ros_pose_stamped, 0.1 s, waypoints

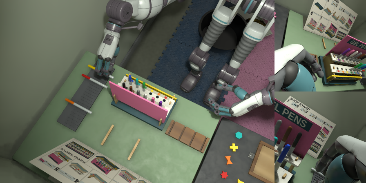R 590 -350 132, 38 11 -92, 91 14 40, 22, tips 21 37 154, 30 79 155, 5 79 154. L 441 86 164, -12 -88 -47, -95 -3 31, 40, tips 21 -28 153, 30 -88 155, 6 -88 154. Camera 927 47 1147, -30 -22 -93, -57 82 -1
right_pose: {position: {x: 0.5896, y: -0.3501, z: 0.1321}, orientation: {x: 0.635, y: 0.745, z: 0.170, w: 0.114}}
right_gripper: {position: 0.0222}
right_thumb: {thumb_x: 0.0213, thumb_y: 0.0366, thumb_z: 0.1536}
right_index: {index_x: 0.0300, index_y: 0.0792, index_z: 0.1549}
right_middle: {middle_x: 0.0054, middle_y: 0.0792, middle_z: 0.1540}
left_pose: {position: {x: 0.4412, y: 0.0860, z: 0.1636}, orientation: {x: 0.669, y: -0.535, z: 0.263, w: 0.444}}
left_gripper: {position: 0.0400}
left_thumb: {thumb_x: 0.0215, thumb_y: -0.0278, thumb_z: 0.1531}
left_index: {index_x: 0.0300, index_y: -0.0882, index_z: 0.1548}
left_middle: {middle_x: 0.0057, middle_y: -0.0882, middle_z: 0.1545}

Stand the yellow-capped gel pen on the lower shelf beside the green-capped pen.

right_pose: {position: {x: 0.5867, y: -0.3461, z: 0.0771}, orientation: {x: 0.656, y: 0.726, z: 0.198, w: 0.061}}
right_gripper: {position: 0.0228}
right_thumb: {thumb_x: 0.0214, thumb_y: 0.0358, thumb_z: 0.1530}
right_index: {index_x: 0.0300, index_y: 0.0788, index_z: 0.1541}
right_middle: {middle_x: 0.0055, middle_y: 0.0787, middle_z: 0.1541}
left_pose: {position: {x: 0.4413, y: 0.0858, z: 0.1630}, orientation: {x: 0.668, y: -0.537, z: 0.261, w: 0.444}}
left_gripper: {position: 0.0406}
left_thumb: {thumb_x: 0.0211, thumb_y: -0.0271, thumb_z: 0.1531}
left_index: {index_x: 0.0299, index_y: -0.0877, index_z: 0.1548}
left_middle: {middle_x: 0.0057, middle_y: -0.0878, middle_z: 0.1544}
